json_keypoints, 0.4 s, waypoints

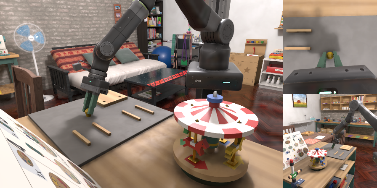R 551 -459 36, 40 -17 -90, -39 -92 0, 23. Base. Camera 1096 -72 325, -89 -29 -34, -30 95 -3
{"arm": {"points": [502.6, -438.6, 143.9, 559.4, -439.4, 36.1, 542.6, -478.6, 35.9]}, "base": [0.0, 0.0, 0.000]}

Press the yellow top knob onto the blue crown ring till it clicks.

{"arm": {"points": [504.4, -434.6, 169.2, 556.9, -445.9, 61.4, 549.0, -464.3, 61.3]}, "base": [0.0, 0.1, 0.000]}
